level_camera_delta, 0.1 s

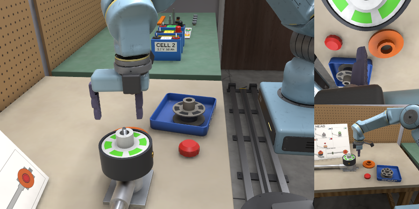R -51 293 530, 0 100 -2, -100 0 3, 72. Camera 426, -2 46 89, 100 3 0

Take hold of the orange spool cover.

R499532541501500500500
